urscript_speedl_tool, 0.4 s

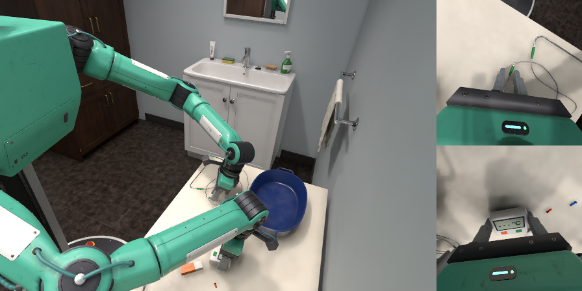R 56 685 442, -21 98 6, -27 0 -96, 75. L 22 674 663, -35 94 3, 10 0 100, 19. Base. Camera 704, 3 57 82, 100 -5 0

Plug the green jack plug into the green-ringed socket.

speedl(in_tool([0.000, 0.000, 0.000, 0.00, 0.00, 0.00]), a=5) # right
rq_move(112) # right
speedl(in_tool([0.005, 0.001, 0.002, 0.00, 0.00, 0.00]), a=5) # left
rq_move(211) # left
set_base([0.000, 0.000, 0.000])
